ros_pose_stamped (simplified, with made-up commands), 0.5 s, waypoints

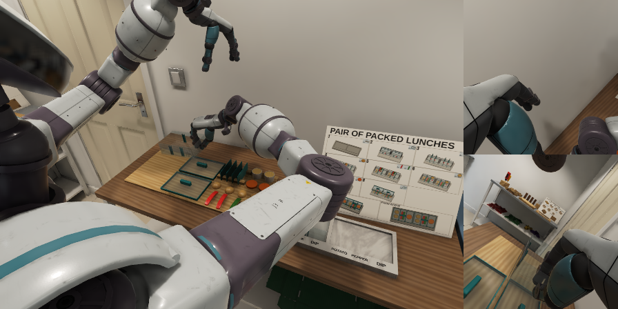R 650 330 157, -6 32 -95, -29 90 32, 0, tips 21 49 153, 29 67 155, 6 68 155. L 720 239 488, 0 0 -100, -100 0 0, 119, tips 22 14 152, 30 -130 154, 6 -130 154. Base. Camera 88 -388 716, 59 57 -57, 66 -75 -6
right_pose: {position: {x: 0.6501, y: 0.3297, z: 0.1569}, orientation: {x: 0.151, y: -0.975, z: -0.164, w: 0.008}}
right_gripper: {position: 0.0000}
right_thumb: {thumb_x: 0.0214, thumb_y: 0.0487, thumb_z: 0.1528}
right_index: {index_x: 0.0293, index_y: 0.0675, index_z: 0.1546}
right_middle: {middle_x: 0.0062, middle_y: 0.0681, middle_z: 0.1546}
left_pose: {position: {x: 0.7197, y: 0.2391, z: 0.4876}, orientation: {x: -0.707, y: 0.707, z: 0.001, w: 0.001}}
left_gripper: {position: 0.1190}
left_thumb: {thumb_x: 0.0215, thumb_y: 0.0136, thumb_z: 0.1519}
left_index: {index_x: 0.0299, index_y: -0.1296, index_z: 0.1536}
left_middle: {middle_x: 0.0058, middle_y: -0.1301, middle_z: 0.1545}
base: {forward: 0.0000, left: 0.0000, turn_left: 0.000}

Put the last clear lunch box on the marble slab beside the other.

right_pose: {position: {x: 0.6734, y: 0.1276, z: 0.1574}, orientation: {x: 0.152, y: -0.975, z: -0.162, w: 0.003}}
right_thumb: {thumb_x: 0.0235, thumb_y: 0.0646, thumb_z: 0.1473}
right_index: {index_x: 0.0290, index_y: 0.0571, index_z: 0.1503}
right_middle: {middle_x: 0.0061, middle_y: 0.0632, middle_z: 0.1520}
left_pose: {position: {x: 0.7195, y: 0.2398, z: 0.4881}, orientation: {x: -0.707, y: 0.707, z: 0.001, w: 0.001}}
base: {forward: -0.0001, left: -0.0001, turn_left: 0.000}
